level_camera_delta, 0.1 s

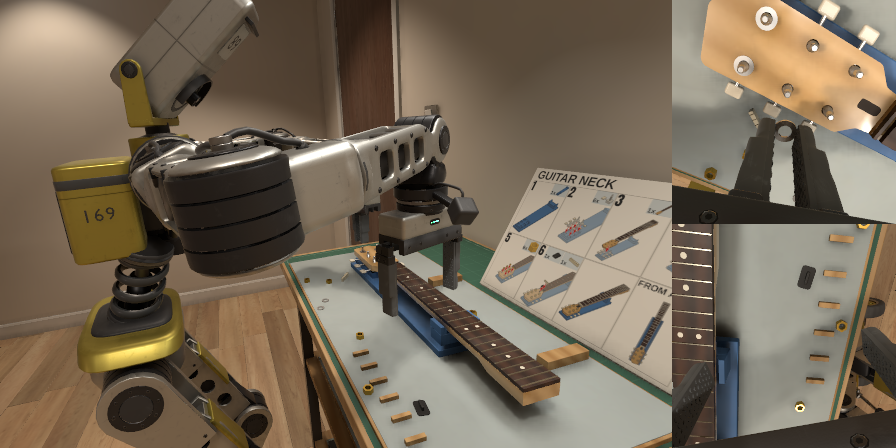R 103 239 495, 0 100 -1, -82 -1 -57, 110. L 43 286 932, 0 100 0, 53 0 -85, 15. Base. Camera 402, -2 26 97, 100 8 0

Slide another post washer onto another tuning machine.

R500500500 L512497510500500499485 B500500500
